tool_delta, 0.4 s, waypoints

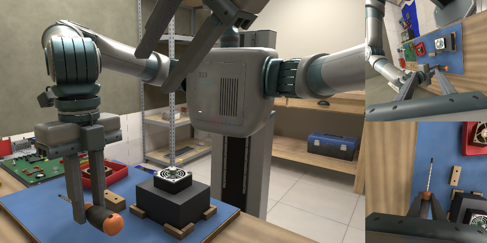R -164 260 421, 2 100 -1, 64 -1 77, 27. L -37 10 392, -52 74 43, 57 67 -47, 60. Base. Camera 340, 0 23 97, 100 0 0

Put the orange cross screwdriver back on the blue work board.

R501497546501502500474 L500499501 B500500500
